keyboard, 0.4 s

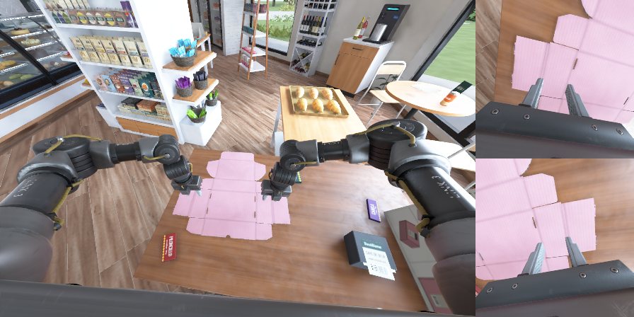R 145 640 352, -7 99 10, 100 7 -5, 42. L -200 639 377, 7 99 9, 100 -7 -6, 45. Base. Camera 735, 0 73 68, 100 0 0

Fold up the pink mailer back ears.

R> d36 r49 w41 k4 l1 z27 L> a36 r47 w48 k3 e1 j1 z25
